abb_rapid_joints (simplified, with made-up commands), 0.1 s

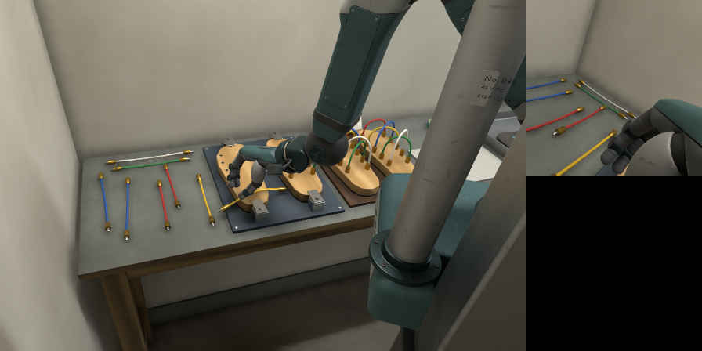R joints -72 38 135 -43 28, 184 474 71, -18 36 -91, 64 75 17, 20, tips 15 28 124, 21 63 125, 4 64 125. Torso joints 683. Base. Camera -436 279 612, 77 18 -61, 27 -96 6
MoveAbsJ [-71.9,37.5,134.7,-43.4,27.9], v10, fine, tool0;
g_MoveTo 20.2;
Set_thumb [15.2,28.2,124.0];
Set_index [21.1,62.6,124.7];
Set_middle [4.4,64.3,124.7];
Set_torso [682.8];
Set_base [0.0,0.0,0.0];

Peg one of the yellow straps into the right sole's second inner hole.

MoveAbsJ [-71.6,42.2,137.1,-58.8,28.2], v800, fine, tool0;
g_MoveTo 22.8;
Set_thumb [15.2,28.5,124.4];
Set_index [21.2,65.5,125.2];
Set_middle [4.4,66.0,125.2];
Set_base [0.1,0.0,0.0];
